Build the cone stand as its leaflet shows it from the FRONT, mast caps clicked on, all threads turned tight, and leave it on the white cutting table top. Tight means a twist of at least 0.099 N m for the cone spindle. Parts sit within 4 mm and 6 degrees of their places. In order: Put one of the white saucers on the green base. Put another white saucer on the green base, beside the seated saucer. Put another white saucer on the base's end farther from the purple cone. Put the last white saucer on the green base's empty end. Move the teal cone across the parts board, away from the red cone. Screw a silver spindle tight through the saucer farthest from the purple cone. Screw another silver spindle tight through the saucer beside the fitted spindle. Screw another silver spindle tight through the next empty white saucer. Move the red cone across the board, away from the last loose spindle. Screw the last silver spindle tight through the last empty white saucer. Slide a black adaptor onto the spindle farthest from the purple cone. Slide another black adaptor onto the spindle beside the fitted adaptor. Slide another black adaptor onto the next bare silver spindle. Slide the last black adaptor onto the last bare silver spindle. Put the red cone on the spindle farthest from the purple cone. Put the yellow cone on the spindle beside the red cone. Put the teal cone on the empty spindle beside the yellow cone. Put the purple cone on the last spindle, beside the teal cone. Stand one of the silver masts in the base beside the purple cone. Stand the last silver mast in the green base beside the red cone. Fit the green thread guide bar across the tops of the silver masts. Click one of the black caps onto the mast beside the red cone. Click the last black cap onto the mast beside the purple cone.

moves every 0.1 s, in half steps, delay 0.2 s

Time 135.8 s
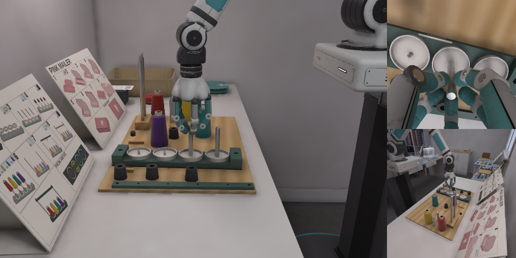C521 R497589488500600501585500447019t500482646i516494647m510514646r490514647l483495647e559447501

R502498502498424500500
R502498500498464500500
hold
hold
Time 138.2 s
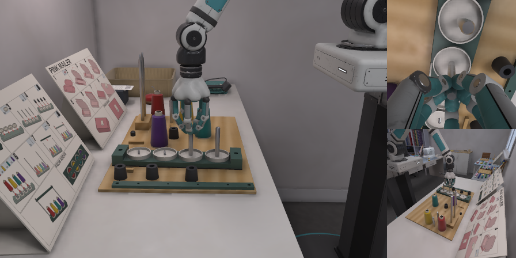C521 R497589488501600500410501456008t500488646i511496647m507510647r493510647l489497647e559447501

R502498502500604502500
R502498502500604500500
R502498502500606500500
R502498502500606500500
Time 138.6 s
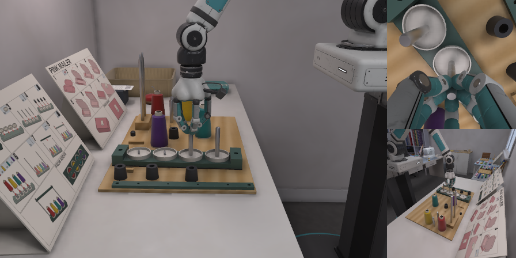C521 R497589488500600501402500522008t500488646i511496647m507510646r493510647l489497647e559447501

R502498502500604502500
R502498502500604502500t500509495i485506491m491489492r508487491l515504491
R502498500500606500500
R502498500500606500500
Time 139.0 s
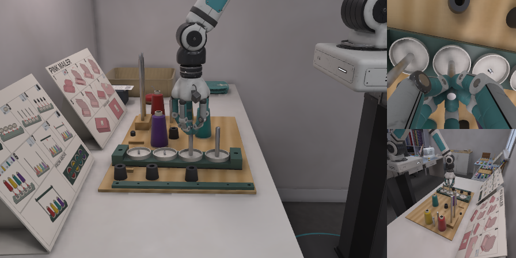C521 R497589488500600501447499585008t500488646i511496647m507510646r493510647l489497647e559447501

R502498502500604502500
R502498502500604502500
R502498502500606500500
R502498502500606500500
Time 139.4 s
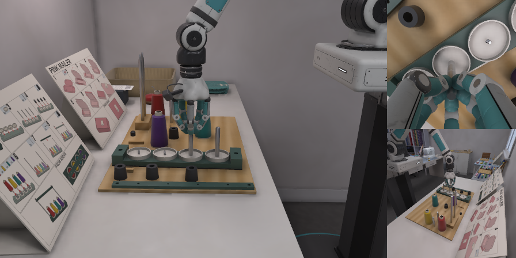C521 R497590488500600501522499597008t500488646i511496647m507510647r493510647l489496647e559447501

R502498502500604502500
R502498502500604502500
R502498502500578500500
R502498502500536500500
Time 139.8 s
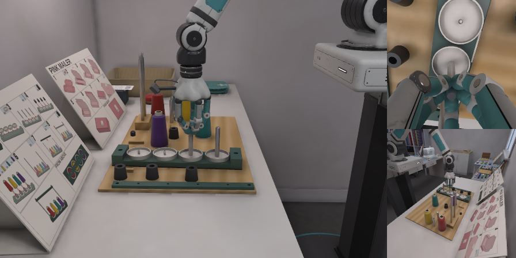C521 R497590488500600500588500547008t500488646i511496647m507510647r493510647l489496647e559447501

hold
hold
R502498500500496500500t500507497i489504494m494492495r506491494l511503494
R502498500500492500500t500502499i497501498m498498498r502497498l503501498
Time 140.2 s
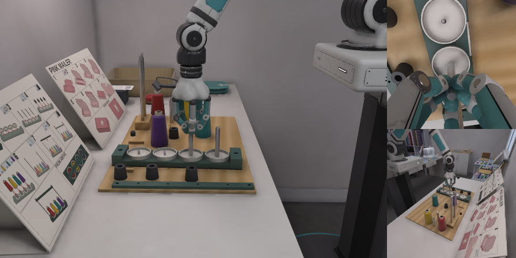C521 R497590488500600500592500539008t500488646i511496647m507510647r493509647l489496647e559447501

R502498502500486500500t500499500i501500500m500500499r500501500l499500500
R502498502500476500500m500500499
R502498502500446500500t500499500m501500500r500501500l499500500
R502498502500414500500i501499500m501501500
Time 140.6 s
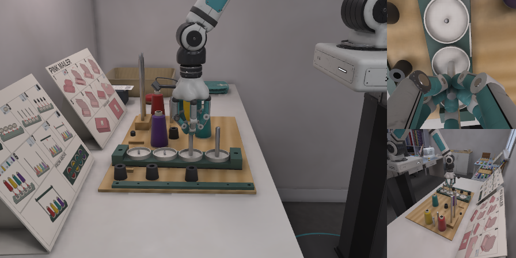C521 R497589488500600501587499549011t500486647i513496648m508511647r492511648l487496647e559447501

R502498502500398500500t500497499i503498499m502503500r498502499l497499499
R502498500498394500500t500496499i504498499m502503500r497503499l496499499
R502498500498394500500t500497500i503499500r498503500
R502498502500396500500t500499500i502499500
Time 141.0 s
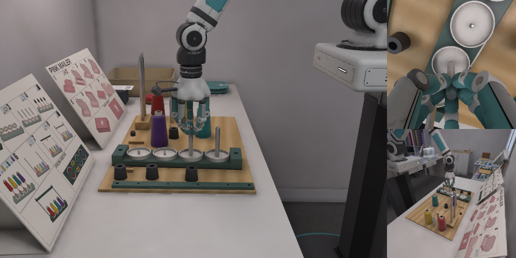C521 R497589488500600500535500594016t500484646i515495647m509513647r491512647l485495647e559447501

R504498503500396500500i501500500r500501500l499500500
R502498502500396500500
R502498502500396500500
R502500502500394500500
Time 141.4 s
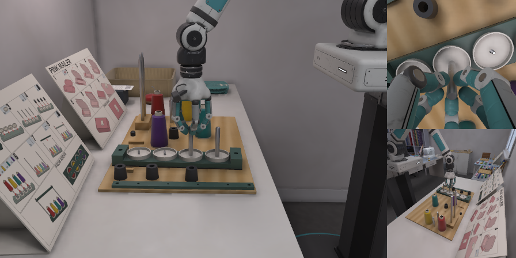C521 R497589488500600500459500591019t500483646i517495647m510514647r490514647l483495646e559447501

R502498502500394500500
R502498502500396500500
R502498502500396500500
R502498502500394500500
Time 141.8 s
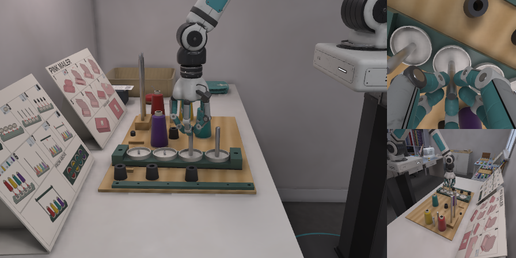C521 R497589488500600501406500535019t500483646i517495647m510514647r490514647l483495646e559447501

R502498500500394498500
R502498500500396498500
R502498502500396500500
R502498502500396500500
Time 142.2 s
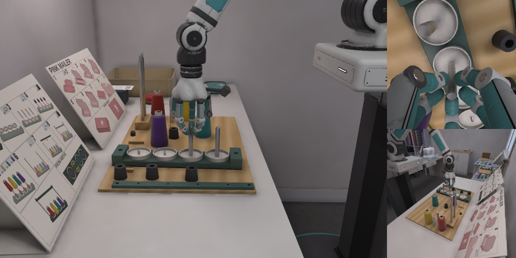C521 R497590488500600501409501458019t500483646i517495647m510514647r490514647l483495646e559447500

R502498502500394500500
R502498500500394500500
R502498502500396500500
R502498502500396500500
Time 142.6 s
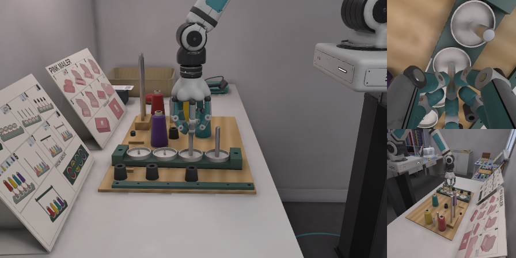C521 R497590488500600501465501406019t500483646i517495647m510514647r490514647l483495646e559447501

R502498502500396500500
R502498500500394500500
R502498500500394500500
R502498502500396500500
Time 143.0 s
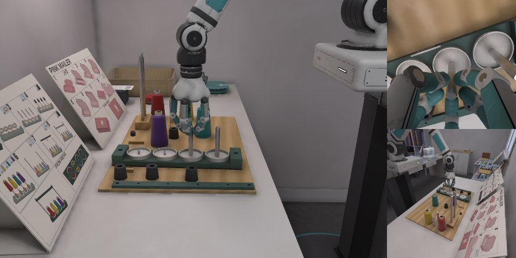C521 R497590488500600501542501409019t500483646i517495647m510514647r490514647l483495646e559447501

R502498502500396500500
R502498502500396500500
R504498503500396500500
R504498503500422500500
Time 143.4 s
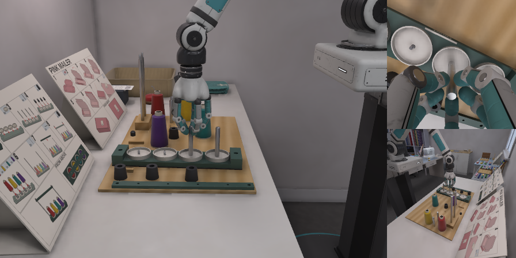C521 R497590488500600501597500474019t500483646i517495647m510514647r490514647l483495646e559447500

R502498502500464500500
hold
hold
Ri499500500m500499500r500499500
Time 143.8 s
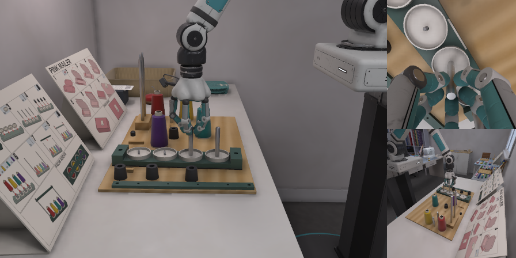C521 R497590488500600501600500500019t500483646i517495647m510514647r490514647l483495646e559447501

R502498502498504500500t500503500i496501500m498496500r502496500l503501500
R502498502498508500500t500504500i495502500m497495500r503496500l505501500
R502498502500514500500t500504500i494502499m497495499r503495499
R502498500500522500500t500504501i494502500m496495500r504495500l505501500
R502498500500554500500t500501501i494502500m499499500r501499500l501500500
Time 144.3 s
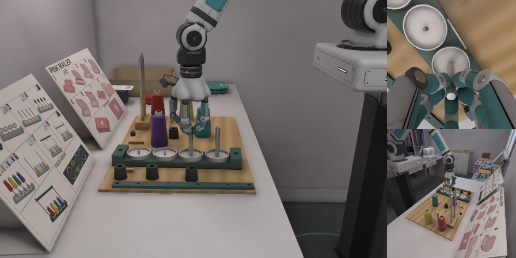C521 R497590488500600500600500495012t500486646i514496647m508511647r492511647l486495647e559447501

R502498502500586500500t500503498i495502497m496495497r503496497l505502497
R502500500500602500500t500506495i490504492m493491492r506491493l510503494
R502500500500604500500t500510493i486505489m490488490r509487490l514504491
R502498502500604500500m491489491r508488491
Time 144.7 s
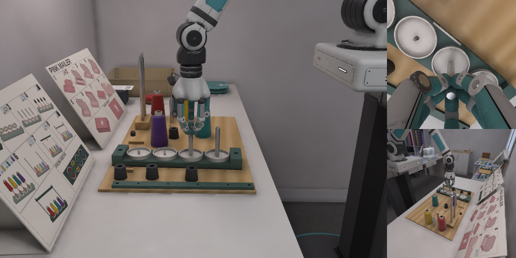C521 R497589488500600500587500451010t500487647i511496648m507510647r493511647l487496647e559447501

R502496502500606502500t500508495r507489492
R502496502500606500500i487505492l512503493
R502496502500604500500
R502496502500604500500
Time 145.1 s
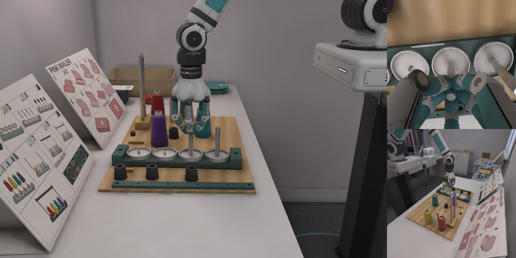C521 R497590488500600500526500404008t500487646i511496646m507509646r493510646l488496646e559447501

R502496502500604500500
R502496502500606500500
R502496502500606500500
R502496502500604500500
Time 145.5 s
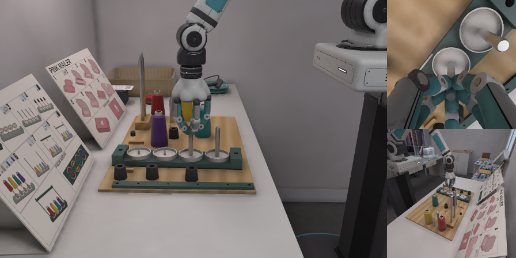C521 R497590488500600500442500418008t500487646i511496646m507509646r493510646l488496646e559447501

R502496502500604500500
R504496503500604500500
R504496503500604500500
R504496503500606500500
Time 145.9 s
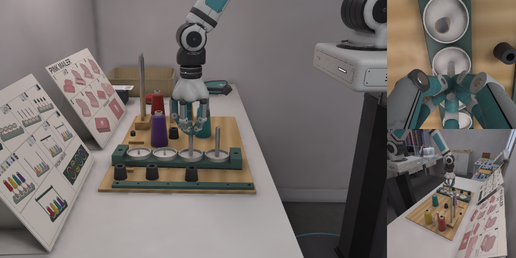C521 R497590488500600500404500473008t500487646i511496646m507509646r493510646l488496646e559447501

R504496503500606500500
R504496503500604500500i487506492m491490492r506488493l512502493
R504496503500604500500
R504496503500604500500
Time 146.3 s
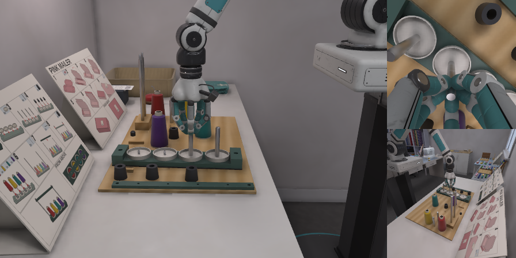C521 R497590488500600500418500557008t500487646i511496646m507509646r493510646l488496646e559447501

R504496501500604500500
R504498501500606500500
R504498501500606502500
R504496501500604502500
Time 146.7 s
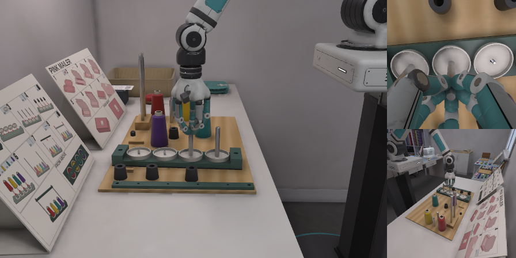C521 R497590488500600500472500596008t500487646i511496647m507509646r493510646l488496646e559448501

R504496501500604500500
R502498500500604500500
R502498500500604500500
R502496500500604500500
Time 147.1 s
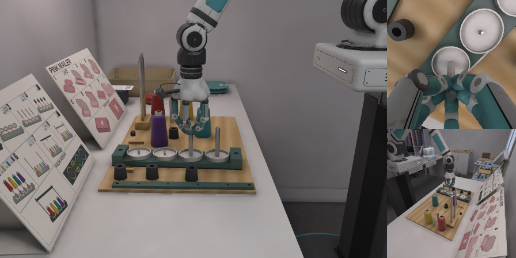C521 R497590488500600501548499587008t500487646i511496647m507509646r493509646l488496646e559448501

R502496500500578500500
R502498500500536502500
hold
hold
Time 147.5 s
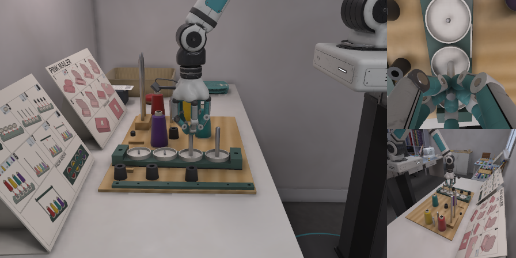C521 R497590488501600501591499542008t500487646i511496647m507509646r493509646l488496646e559448501

R502496500500496500500t500506497i490504494m494493495r504492495l508502496
R502496500500492500500t500502500i497501499m498498499r501498499l502501499
R502498500500486500500t500499500i501500500m500501500r500501500l499500500
R502498500500476500500
